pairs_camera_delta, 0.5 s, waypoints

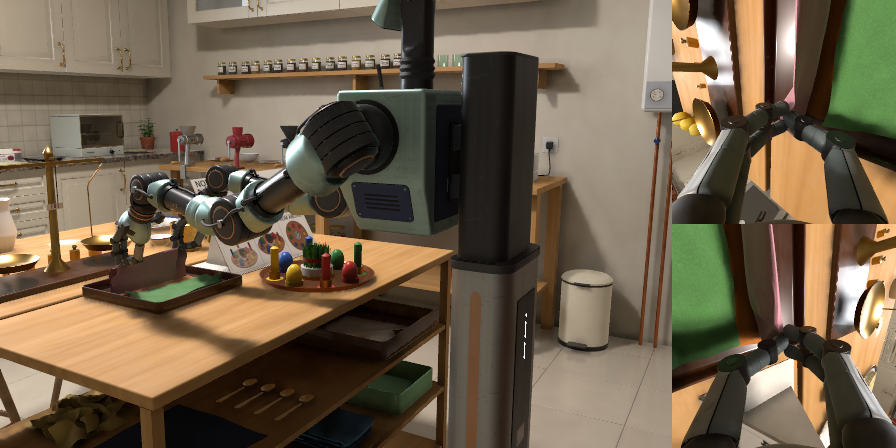R -419 58 1750, -55 75 36, -69 -65 32, 0, tips 0 -4 144, 12 7 147, -12 7 143. L -522 87 1589, -44 72 54, 68 66 -32, 0, tips 0 8 145, 12 -2 146, -12 -2 146. Base. Camera 1226, 0 -98 -18

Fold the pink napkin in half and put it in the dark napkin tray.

R: position x=+35 y=+36 z=-14 rotation rx=-3.1 ry=+0.3 rz=-4.1 grip=+1 thumb thumb_x=+0 thumb_y=+21 thumb_z=-13 index index_x=+0 index_y=-21 index_z=-11 middle middle_x=+0 middle_y=-10 middle_z=-5 | L: position x=+34 y=+36 z=-16 rotation rx=-2.2 ry=+1.2 rz=-4.4 thumb thumb_x=+0 thumb_y=-23 thumb_z=-13 index index_x=+0 index_y=+17 index_z=-9 middle middle_x=+0 middle_y=+16 middle_z=-9 | base forward=+0 left=+0 turn_left=+0.0
